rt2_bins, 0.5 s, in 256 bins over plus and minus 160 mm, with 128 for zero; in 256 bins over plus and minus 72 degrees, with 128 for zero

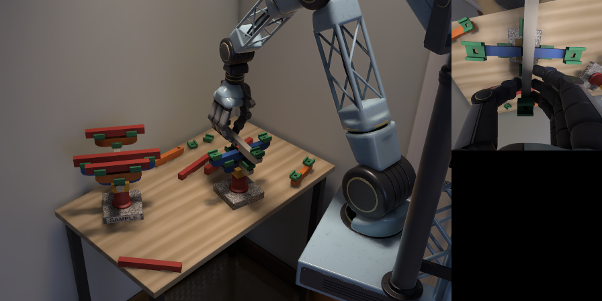R 588 -259 226, 3 5 -100, 51 86 6, 13, tips 0 -20 176, 30 17 178, 0 17 178, -30 16 178. Camera -102 1186 1226, 36 -74 -56, -89 -45 1

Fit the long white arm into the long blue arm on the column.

0 128 128 126 128 128 128 254 128 128 128 128 128 128 128 128 128 128 128 128
